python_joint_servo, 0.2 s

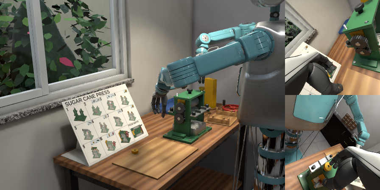R joints 96 40 -100 99 123 -61 -63, 409 -103 272, 0 0 -100, -34 94 0, 42, tips 15 18 125, 21 75 125, 4 75 125. L joints 68 63 -86 113 54 -44 31, 459 234 172, 0 -1 -100, -87 50 0, 44, tips 15 -17 124, 21 -76 125, 4 -76 125. Torso joints 403. Base. Camera -343 1433 647, 58 -77 -26, -80 -60 -2
right.servo_j([1.679, 0.705, -1.751, 1.728, 2.152, -1.058, -1.095])
right.gripper.move(0.042)
right.move_thumb(0.015, 0.018, 0.125)
right.move_index(0.021, 0.075, 0.125)
right.move_middle(0.004, 0.075, 0.125)
left.servo_j([1.191, 1.103, -1.504, 1.980, 0.934, -0.762, 0.549])
left.gripper.move(0.044)
left.move_thumb(0.015, -0.017, 0.124)
left.move_index(0.021, -0.076, 0.125)
left.move_middle(0.004, -0.076, 0.125)
torso.move(0.403)
base.move(0.000, 0.000, 0.000)

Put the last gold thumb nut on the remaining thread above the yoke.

right.servo_j([1.658, 0.629, -1.728, 1.685, 2.174, -1.128, -1.194])
right.move_middle(0.004, 0.076, 0.126)
left.servo_j([1.128, 1.127, -1.518, 1.855, 0.921, -0.657, 0.516])
left.gripper.move(0.043)
left.move_thumb(0.016, -0.017, 0.124)
